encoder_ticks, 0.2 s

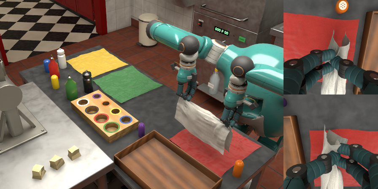R joints 137 66 -75 108 -62 98 75, 439 -115 187, -1 1 -100, -100 -1 1, 0, tips 0 5 141, 12 15 144, -12 12 146. L joints 140 63 -78 108 -61 96 77, 432 95 187, 0 -1 -100, 100 -1 0, 0, tips 0 8 144, 12 -1 144, -12 -1 146. Torso joints 363. Base. Camera 1233 515 902, -55 -61 -57, -75 66 0
3603,2794,1197,3273,1339,3167,2898,0,0,5,141,12,15,144,-12,12,146,3641,2769,1161,3278,1350,3136,2924,0,0,8,144,12,-1,144,-12,-1,146,363,0,0,2048

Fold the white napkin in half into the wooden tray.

3606,2782,1196,3249,1333,3175,2888,0,0,25,127,12,1,138,-12,-12,135,3641,2769,1161,3262,1345,3144,2911,0,0,-17,128,12,16,134,-12,19,133,363,0,0,2048
